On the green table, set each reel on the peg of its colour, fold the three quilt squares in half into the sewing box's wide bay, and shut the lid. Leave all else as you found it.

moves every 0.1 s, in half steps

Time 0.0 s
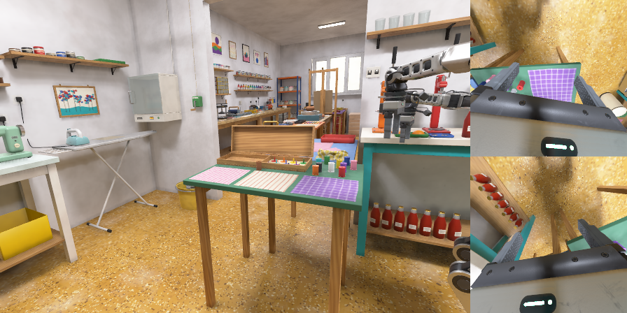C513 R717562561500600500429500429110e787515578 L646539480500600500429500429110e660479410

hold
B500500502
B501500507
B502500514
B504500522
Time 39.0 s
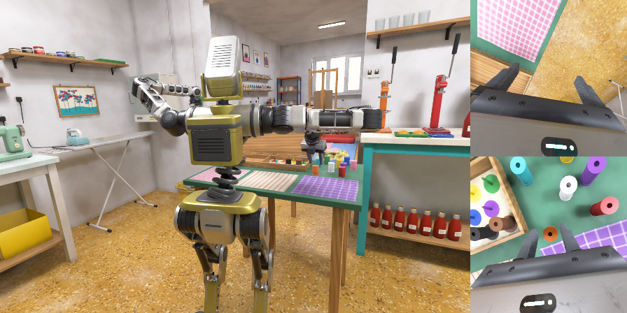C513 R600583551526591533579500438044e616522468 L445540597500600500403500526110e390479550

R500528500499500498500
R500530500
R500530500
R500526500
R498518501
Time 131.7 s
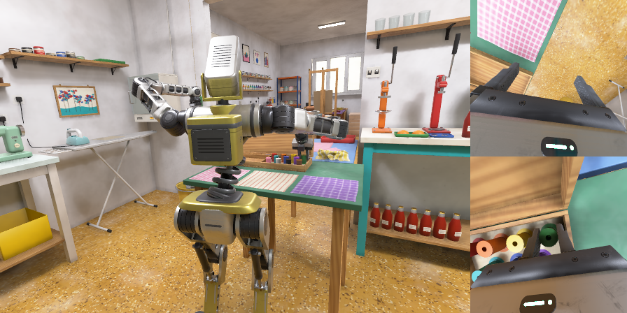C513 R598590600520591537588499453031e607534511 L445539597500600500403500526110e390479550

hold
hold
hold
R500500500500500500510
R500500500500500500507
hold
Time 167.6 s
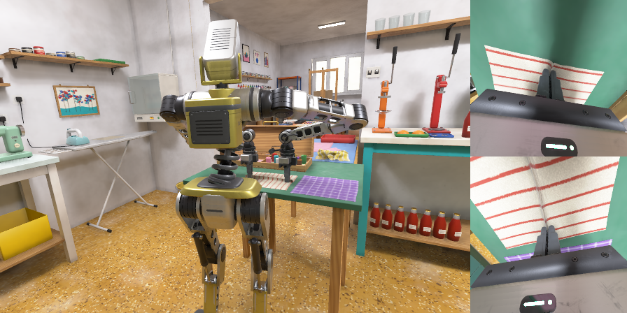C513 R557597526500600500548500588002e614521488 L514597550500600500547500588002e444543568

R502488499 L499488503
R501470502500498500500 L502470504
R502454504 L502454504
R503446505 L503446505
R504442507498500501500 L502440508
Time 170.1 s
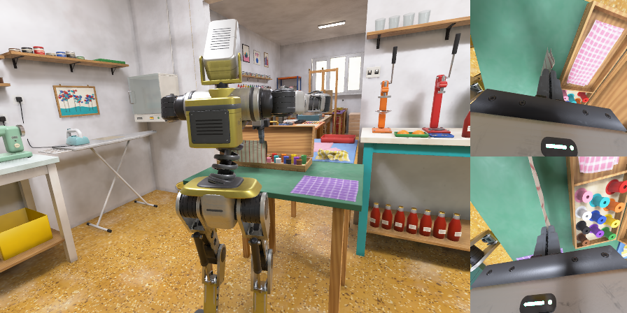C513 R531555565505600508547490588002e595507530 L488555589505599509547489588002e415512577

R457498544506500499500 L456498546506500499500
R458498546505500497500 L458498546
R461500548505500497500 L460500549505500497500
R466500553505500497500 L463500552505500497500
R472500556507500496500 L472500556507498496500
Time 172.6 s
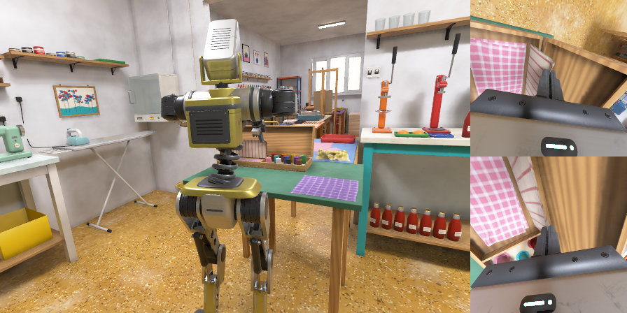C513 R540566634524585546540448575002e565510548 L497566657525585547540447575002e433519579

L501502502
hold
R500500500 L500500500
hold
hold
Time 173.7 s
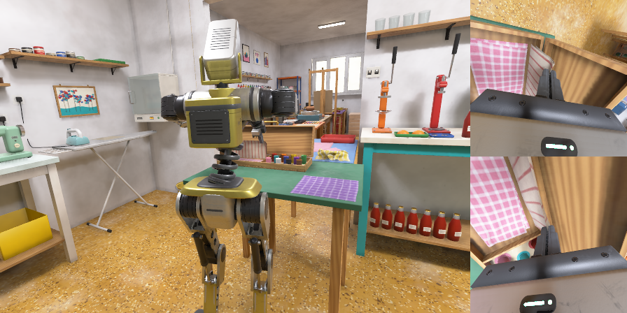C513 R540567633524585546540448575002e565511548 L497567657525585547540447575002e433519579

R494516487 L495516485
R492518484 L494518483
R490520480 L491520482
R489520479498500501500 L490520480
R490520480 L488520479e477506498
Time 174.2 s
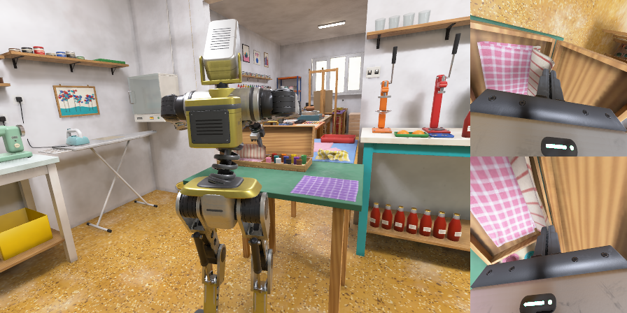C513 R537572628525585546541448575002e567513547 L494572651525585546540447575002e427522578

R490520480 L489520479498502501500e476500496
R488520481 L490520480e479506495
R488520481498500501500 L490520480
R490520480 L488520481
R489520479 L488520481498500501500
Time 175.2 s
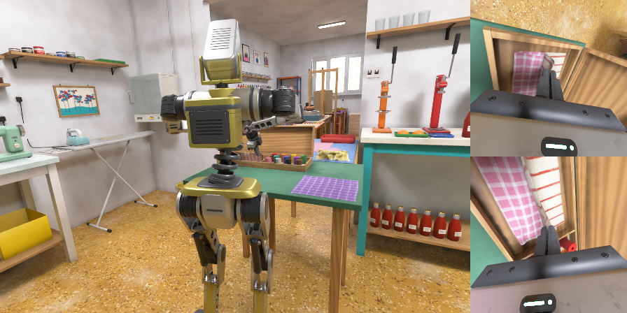C513 R531584617524587544541450576002e569518545 L488583640524586544541450576002e417527574

R490520480498500501500 L490522480
R490522480498500501500 L490522480498500501500
R490522480496500502500 L488520481498500501500
R488520481 L488520481496500502500
R489518483498500501500 L490520480
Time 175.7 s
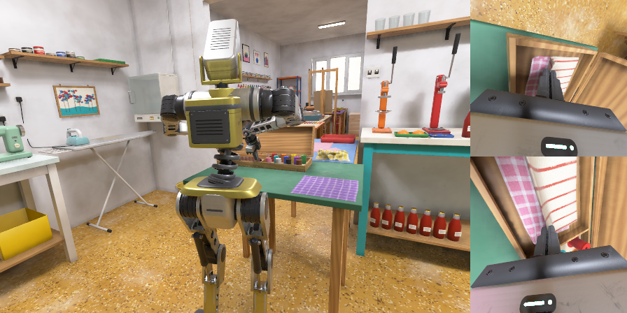C513 R528589612523588542542452577002e569521544 L485589635523588542542452577002e414529572

R492518484498500501500 L492518484
R494512487 L495512489
R496508493 L496506493498500501500
R498504496 L498504496
hold
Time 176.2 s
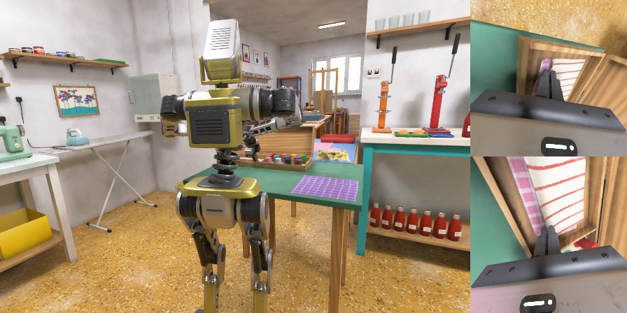C513 R527592610522588542542453577002e569523544 L484592633523588541542453578002e412530571

hold
hold
R500500500500500500514 L500500500500500500514
hold
hold
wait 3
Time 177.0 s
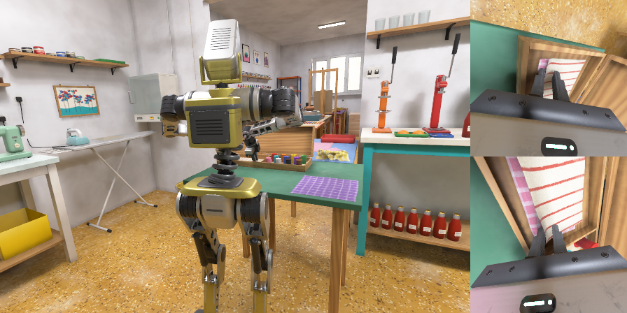C513 R527592610522588542542453577016e569523544 L484592633523588541542453578016e412530571

R496490493 L496490493
R494480487 L493480486
R490474485 L490474485
R490476485497500499500 L490476485500498500503
R493480486496500500500 L493480486499500503503
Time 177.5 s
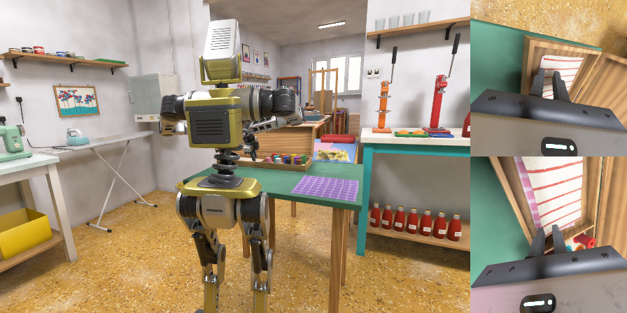C513 R525587606522588541542453578016e570521544 L482587629522588541541453578019e408529571

R494480487496500502506 L493478486497500504503
R491470482493500504500 L489468479493500504500
R488460472491500504505 L488456470491500504505
R497456463489498505500 L499456458489498505500
R515460459487498506503 L514462448487494504503
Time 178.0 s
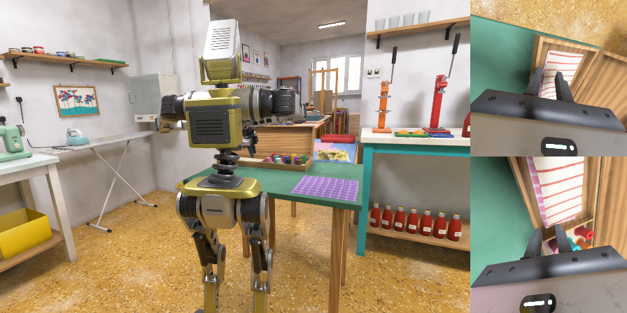C513 R523578600519592535543460581027e574516543 L480577622519591536543460581027e405524571

R534474461487492504500 L535478445487490504500e525488514
R547490465488486504503 L548494445488488504503
R556500465490486503500 L553502445488488504500
R561502465490488503503 L556502446490488503503
R561502465490488503500 L556502446490486503500
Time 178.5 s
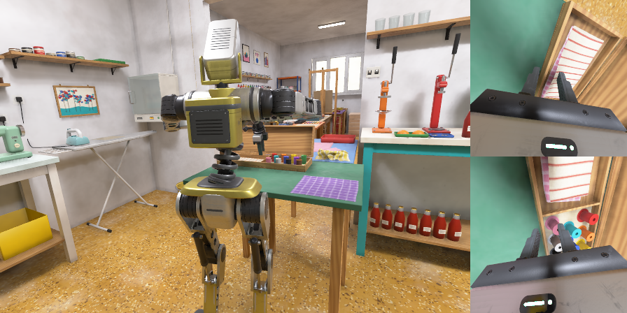C513 R536575590513595527535470589036e589513535 L493575607513595527535470589036e415524575

R563502464490488503503 L555502444490486503503
R563502464489486501500 L555502444490488503500
R561502465489486501500 L557502445490488503503
R561502465490488503500 L556502446490488503500
R561502465490488503505 L555502444490488503500
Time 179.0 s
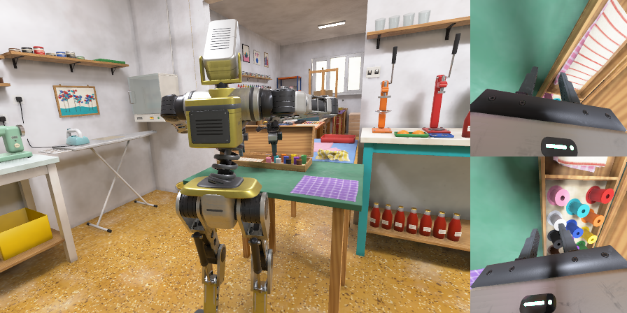C513 R552575581508598520525478594039e602512521 L506575593508598520525478594042e432527576

R563502464490488503500 L555502444492488502500e562504498
R563502464490488503503 L556502446491488500505
R563502464489488501500 L556500446489486501500
R561502465489488501503 L557500445490486503503
R561500465490486503500 L557502445492488502500
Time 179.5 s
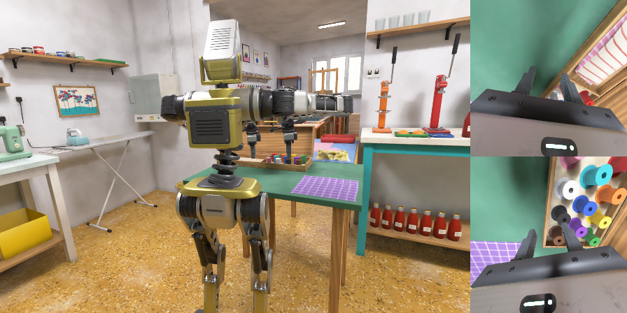C513 R570575570504599511513489598050e610510507 L523576577503599512512488599050e450529574

R563500464490486503503e519488453 L555502444492488502503
R563502464490488503500e517484454 L555502444489488501500
R561502465492488502500e513492458 L556500446489488501500
R556502468492488502500 L551500450492488502500
R550500471492490502503 L545500455494490501503
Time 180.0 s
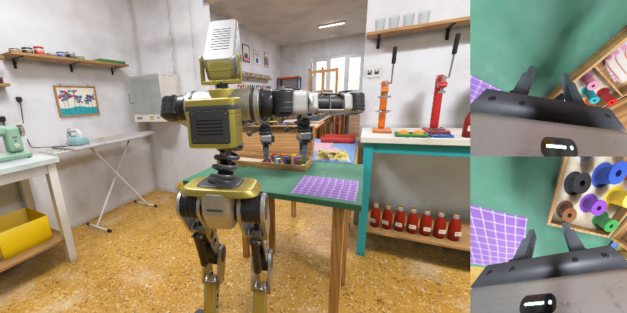C513 R587576561500600503501497600053e615508494 L538576562501600503501497600053e467530568

R537500480494494501500 L533502468494494501500
R522500487496496500500 L521500479496496500500
R510500493 L511500490
R504500498
hold
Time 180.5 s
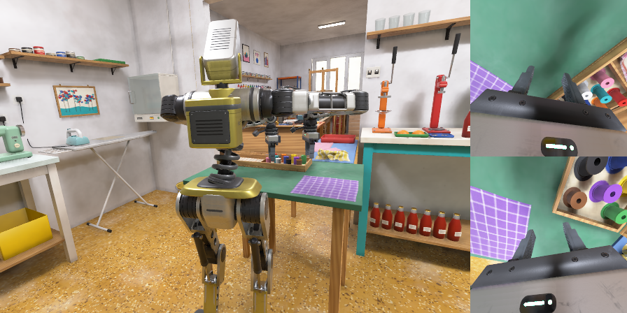C513 R593576557500600500497500600056e616507490 L544576556500600500497500600056e472531564

hold
hold
B500500493
B500500479
B500500464
R501500497 L501500497 B500500452
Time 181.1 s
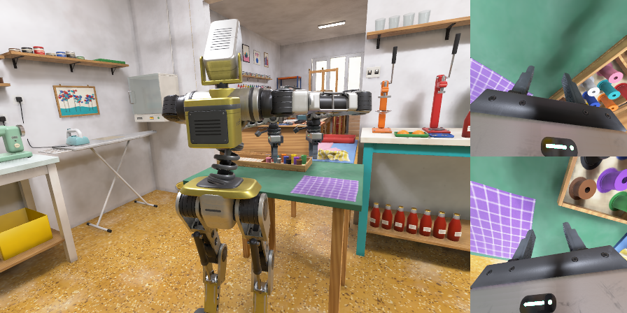C513 R596576553500600500501500600056e616507483 L547576554501600500501500600056e477531565

R501500497 B500500442
B500500434
L502500499 B500500429
B500500428
B500500430
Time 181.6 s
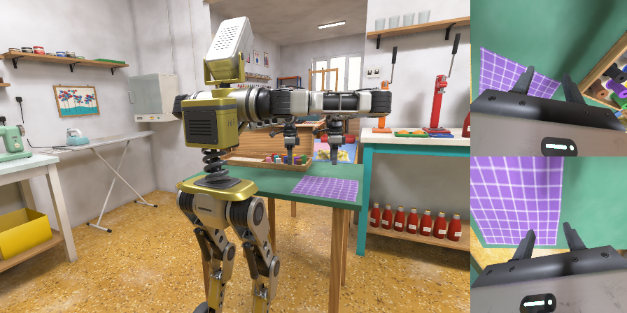C513 R612576521500600500528500596056e613507450 L564576535500600500528500596056e499531564

R500500500 B500500436
B500500444
B500500455
B500500468
B500500482
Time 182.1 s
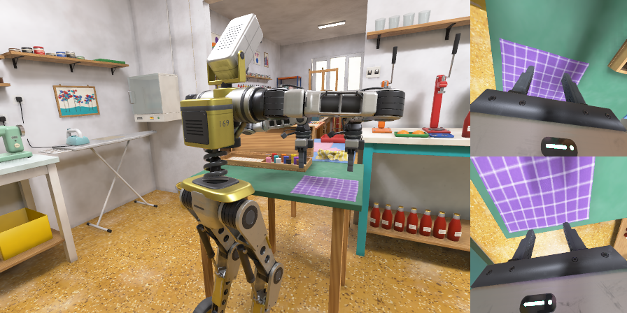C513 R617576495500600500546500589056e604507426 L574576518500600500546500589056e515531560

R499500503 L499500503
hold
hold
hold
hold
R500506500 L500506500
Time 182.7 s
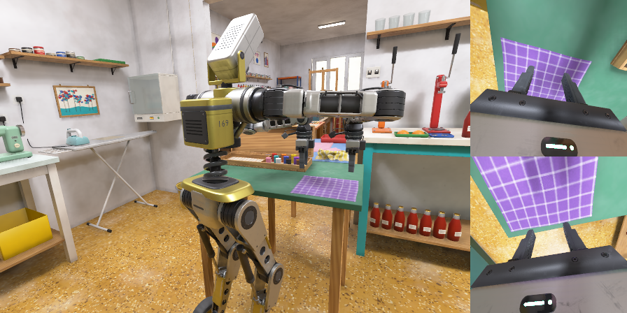C513 R617576494500600500547500588056e604507425 L574576518500600500547500588056e516531560

R500516500 L500516500
R499528498 L500528500
R501538497 L499536498
R501546497 L501544497
R498550496 L501550497
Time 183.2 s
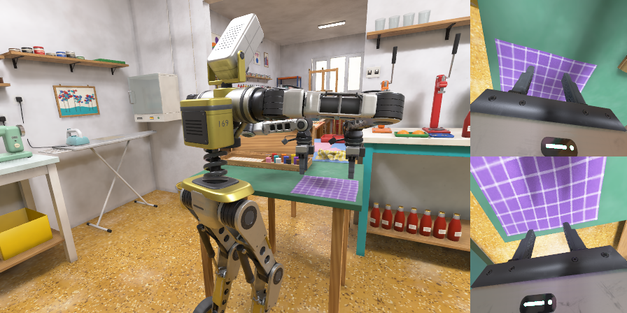C513 R617584494500600500547500588056e604510426 L574584518500600500547500588056e515534559

R500548496 L501548497500502500500
R501542497 L499542498
R500532500 L499530498
R500520500 L499518498
R500508500 L502508499
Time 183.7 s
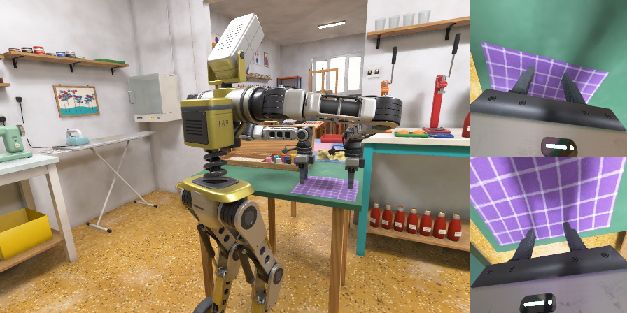C513 R617594493500600500547500588056e604513428 L574594517500600500548500588056e514538557

hold
hold
hold
R500502500 L498502501
R500504500 L499504503
R500508500502502499500 L499508503
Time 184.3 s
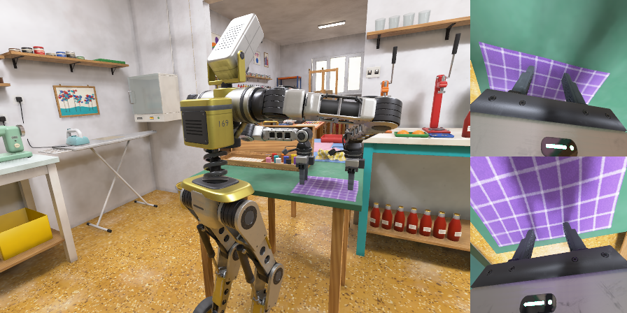C513 R617595493500600500547500588056e604513428 L574595517500600500548500588056e513538557

R500510500 L500510500
R499508498 L500510500
R500506500 L500506500
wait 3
R500500500 L500502500
R500502500 L500504500
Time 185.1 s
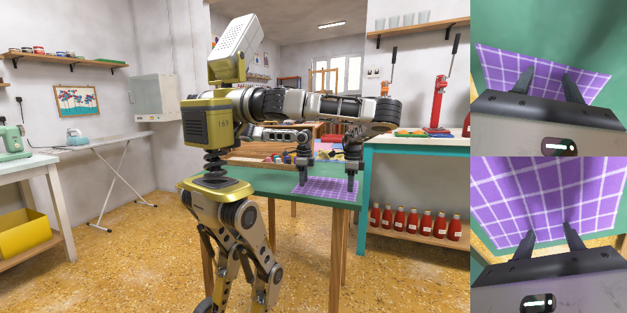C513 R617597493500600501548499588056e604514428 L574597517500600500548500588056e513539556

R500504500 L500506500
L500508500501500502500
R500502500
R500504500
R500506500500500500495 L500508500500498500495
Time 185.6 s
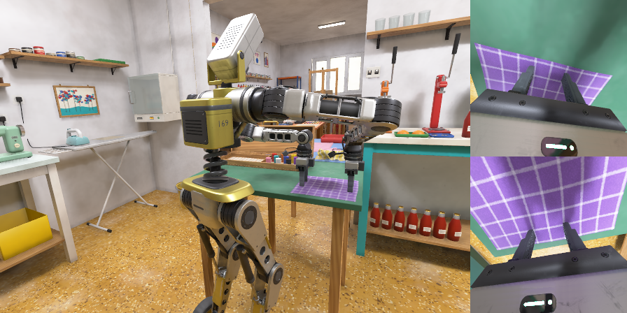C513 R617597493500600501548499588056e604514428 L574597517500600500548500588056e513539556

L500506500
L500506500500500500500
hold
R501506502500500500494 L500508500500500500494
hold
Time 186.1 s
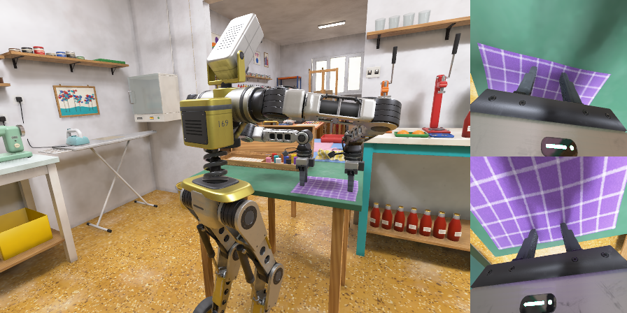C513 R617597493500600500548500588046e604514428 L574597517500600500547500588046e513539556

R501504502
hold
R501506502502500499495 L501508502500500500495
hold
hold
hold
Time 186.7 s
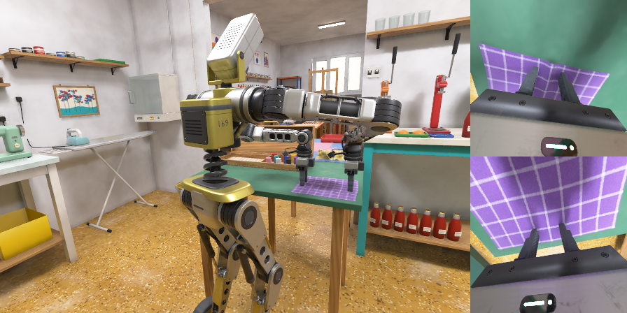C513 R617597493501600500548500588041e604514428 L574597517500600500547500588042e513539556

R500506500501500502495 L501508502500500500494
hold
hold
hold
R501506502500500500494 L499510503500500500494
hold
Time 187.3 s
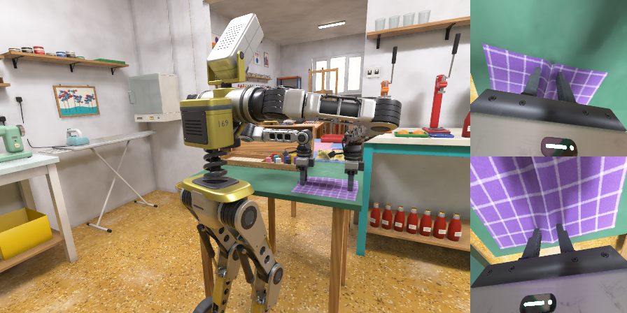C513 R617597493500600500548500588031e604514428 L574597517500600500547500588031e513539556

hold
hold
R501504502502498499495 L499510503500500500494
hold
R500506500500500500500
hold
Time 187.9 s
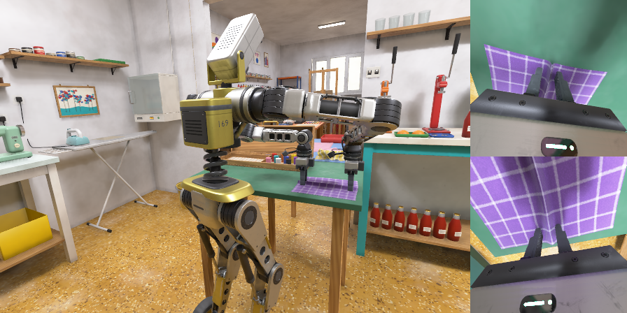C513 R617597493501600500548500588026e604514428 L574597517500600500548500588026e513539556

R501506502500500500494 L499510503501498502494
hold
hold
hold
R501506502501500502495 L500508500500500500494
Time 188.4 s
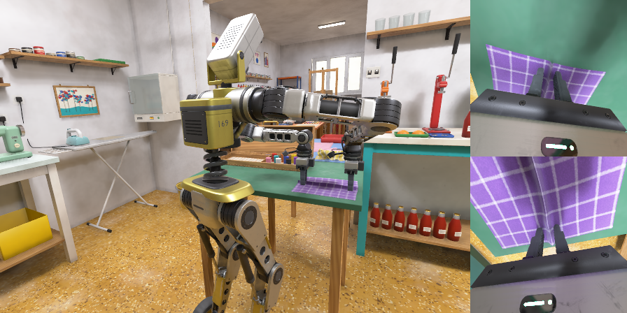C513 R617597493501600500548500588016e604514428 L574597517500600500547500588016e513539556

hold
L499510503
hold
R500508500502500499494 L499510503500500500495
hold
hold
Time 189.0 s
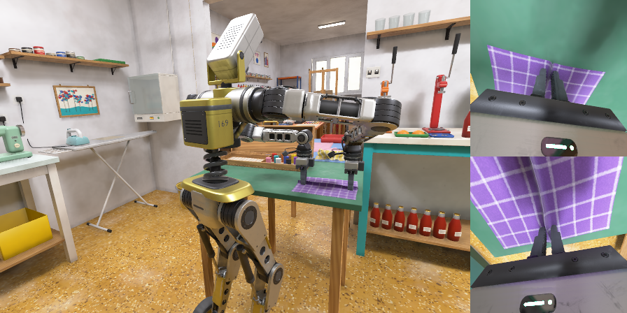C513 R617597493501600501548499588011e604514428 L574597517500600500547500588012e513539556

R502506499
R502506499500500500497 L499510503501500502496
hold
hold
hold
R501506502500500500495 L499508503500500500495
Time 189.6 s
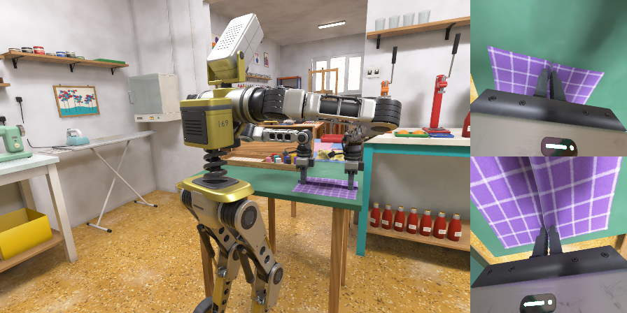C513 R617597493501600500548499588006e604514428 L574597517500600501547500588007e513539556

L499510503
hold
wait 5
R500500500 L501504502
R500492500 L501494502
R500476500 L501478502
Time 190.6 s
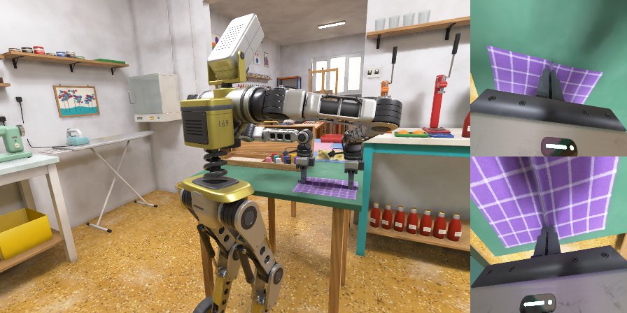C513 R617596493501600500548499588002e604514428 L574596517500600500547500588002e513539556

R500462500 L498464501
R500454500 L498456501
R502452499 L500450500
R500450500499500503500 L500448500
R500450500 L500450500
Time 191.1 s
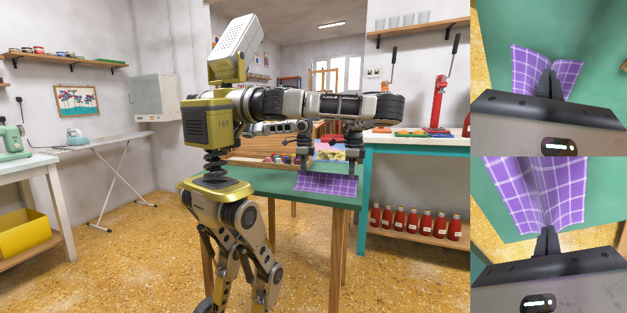C513 R617583493500600500548500588002e604510425 L574583517500600500547500588002e515535558

R500448500 L502450499
R500448500 L502450499498498501500
R500450500 L500448500e510464511
R502450499500498500500 L500448500e512452514
R500450500 L500450500e512448514
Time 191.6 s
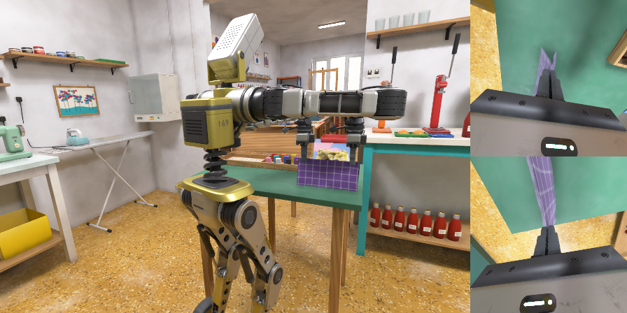C513 R617569493500600500547500588002e603507423 L574569517500600500547500588002e517526560

R500450500 L500450500e512450510
R500450500 L500450500e509450509
R500450500 L500450500e508448507
R500454500 L500454500e505452506
R500460500 L500458500e504454504
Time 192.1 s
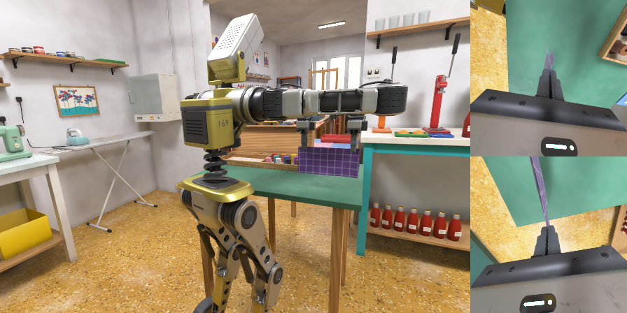C513 R617555493500600500547500588002e603503422 L574555517500600500547500588002e519512563

R500470500 L500470500e502466504
R501480502 L501482502
L500492500
hold
R500500500
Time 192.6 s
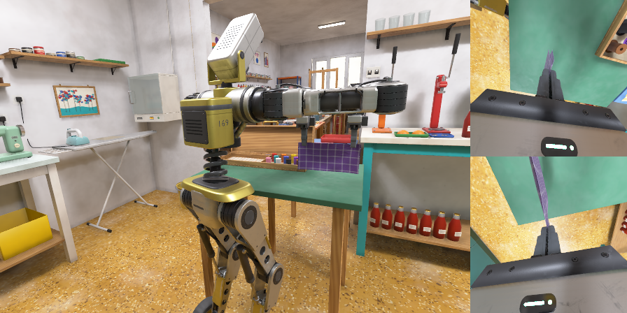C513 R617552493500600500547500588002e603502423 L574552517500600500547500588002e520507563

hold
hold
hold
hold
hold
B500500502
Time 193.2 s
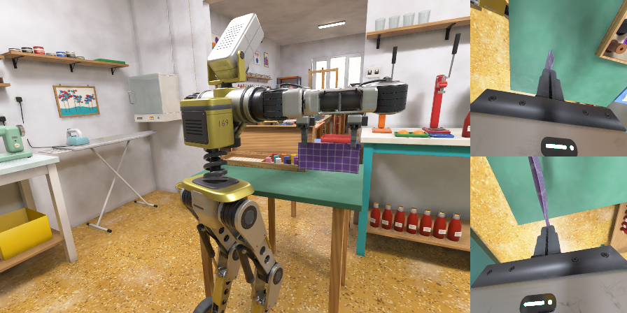C513 R617551493500600500547500588002e603502423 L574552517500600500547500588002e520507563

B500500510
B500500523
L499500503 B500500538
R499500503 B500500550
L499500503 B500500560
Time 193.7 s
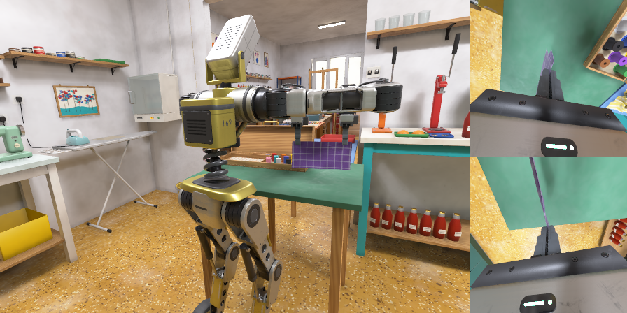C513 R614552511500600500535500594002e609502436 L568552529500600500535500594002e510507567

B500500567
R501500502 B500500571
B500500572
B500500569
L500500500 B500500563
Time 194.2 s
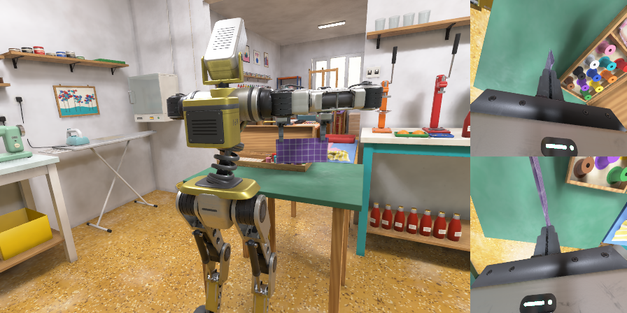C513 R601552544500600500509500600002e616502470 L552552549500600499509501600002e486508570

R499500498 B500500555
B500500544
B500500531
R502500499 L502500499 B500500516
R503500496 L504500498
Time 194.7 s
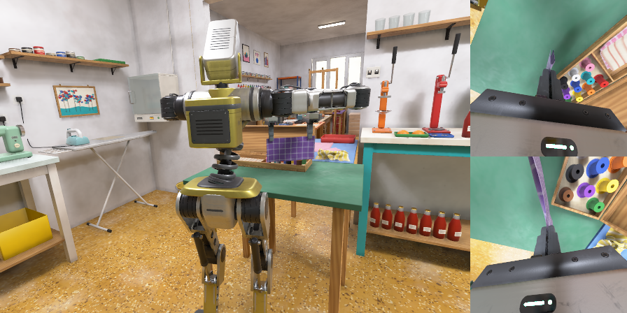C513 R593552557500600500497500600002e616502489 L543552557500600499496501600002e473508570

hold
hold
L498500501
hold
hold
